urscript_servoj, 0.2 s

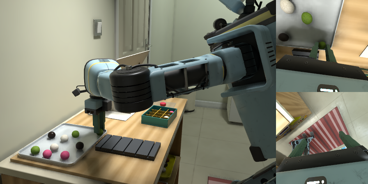R joints 148 83 -102 112 -81 104 -150, 402 -459 215, -1 -1 -100, 0 -100 1, 110. L joints 97 69 -75 103 82 -87 48, 481 410 43, 0 0 -100, 26 -96 0, 24. Torso joints 386. Base. Camera -160 991 423, 60 -75 -27, -78 -63 2
servoj([2.5767, 1.4548, -1.7882, 1.9580, -1.4080, 1.8228, -2.6249]) # right
rq_move(0) # right
servoj([1.6970, 1.2005, -1.3052, 1.7918, 1.4237, -1.5219, 0.8435]) # left
rq_move(200) # left
set_torso([0.386])
set_base([0.000, 0.000, 0.0000])

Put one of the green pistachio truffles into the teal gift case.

servoj([2.5777, 1.4554, -1.7874, 1.9580, -1.4076, 1.8239, -2.6252]) # right
servoj([1.7488, 1.2076, -1.3335, 1.7999, 1.4468, -1.5372, 0.8473]) # left
rq_move(212) # left
set_base([0.000, 0.000, 0.0001])
